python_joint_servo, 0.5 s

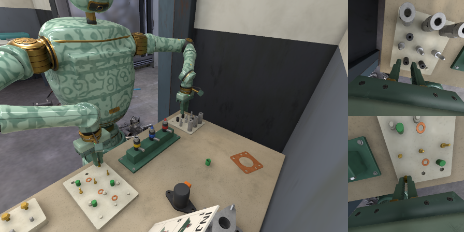R joints 89 54 -109 130 -138 88 -126, 348 -214 40, 0 0 -100, 0 -100 0, 9. L joints 95 71 -111 126 98 -85 83, 369 314 54, 1 1 -100, 1 -100 -1, 27. Torso joints 304. Base. Camera 843 -406 543, -52 68 -52, 77 63 6
right.servo_j([1.546, 0.947, -1.895, 2.270, -2.408, 1.534, -2.194])
right.gripper.move(0.009)
left.servo_j([1.650, 1.236, -1.934, 2.198, 1.707, -1.475, 1.451])
left.gripper.move(0.027)
torso.move(0.304)
base.move(0.000, 0.000, 0.000)

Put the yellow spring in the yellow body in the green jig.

right.servo_j([1.608, 0.948, -1.863, 2.302, -2.353, 1.591, -2.210])
right.gripper.move(0.000)
left.servo_j([1.649, 1.236, -1.934, 2.198, 1.707, -1.474, 1.450])
